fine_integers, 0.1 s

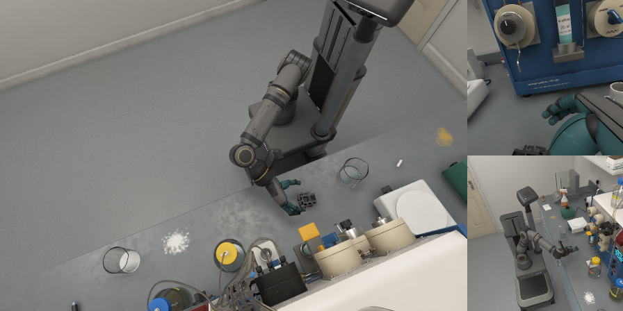R 219 427 935, -78 21 -58, 32 94 -9, 68, tips 13 -1 105, 18 79 106, 3 79 106. Camera 420 582 1719, -8 -41 -91, -93 36 -8
21874,42745,93493,-4133,-21565,-811,6756,1255,-82,10482,1773,7925,10554,311,7942,10556

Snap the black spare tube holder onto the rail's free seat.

21972,42690,91623,-2537,-21722,-1107,6743,1261,-72,10485,1768,7944,10551,314,7961,10557
